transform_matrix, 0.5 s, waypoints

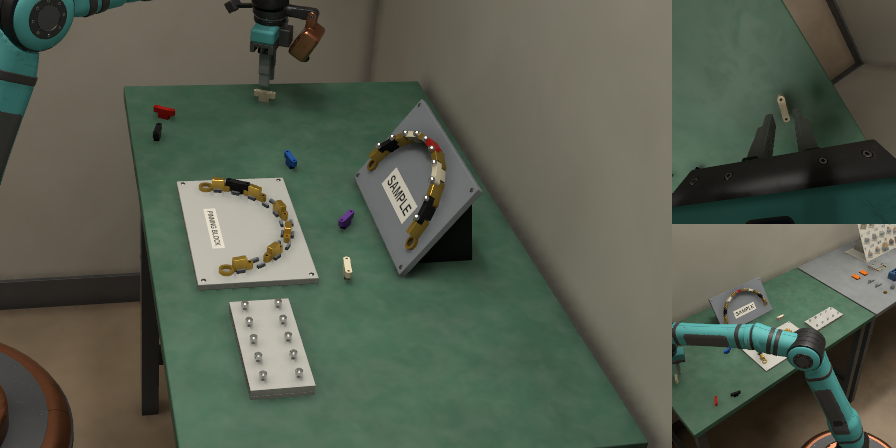R 560 614 55, 0 0 -100, 16 99 0, 26. Camera 738 -1435 1027, 0 84 -54, 99 6 9
matrix: -0.987 0.160 0.003 0.560 0.160 0.987 -0.004 0.614 -0.004 -0.003 -1.000 0.055; gripper: 0.026

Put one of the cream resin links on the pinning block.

matrix: -0.990 0.143 0.001 0.559 0.143 0.990 -0.003 0.614 -0.002 -0.003 -1.000 0.021
